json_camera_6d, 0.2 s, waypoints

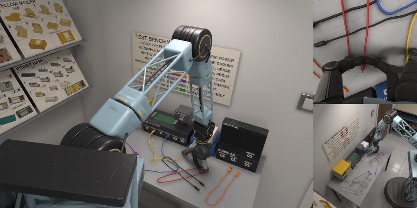R 228 346 1314, 0 86 51, -35 -48 80, 0, tips 0 -14 158, 30 125 157, 0 8 161, -30 124 156. Base. Camera 975, 2 -86 -52
{"arm": {"position": [0.228, 0.346, 1.314], "rotation": [-0.938, 0.175, -0.299, -0.347, -0.483, 0.804], "gripper": 0.000, "thumb": [0.000, -0.014, 0.158], "index": [0.030, 0.125, 0.157], "middle": [0.000, 0.008, 0.161], "ring": [-0.030, 0.124, 0.156]}, "base": [0.000, 0.000, 0.000]}

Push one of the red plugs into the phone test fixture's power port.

{"arm": {"position": [0.229, 0.347, 1.315], "rotation": [-0.937, 0.176, -0.303, -0.350, -0.490, 0.798], "gripper": 0.000, "thumb": [0.000, -0.013, 0.157], "index": [0.030, 0.124, 0.158], "middle": [0.000, 0.005, 0.159], "ring": [-0.030, 0.124, 0.156]}, "base": [0.000, 0.000, 0.000]}
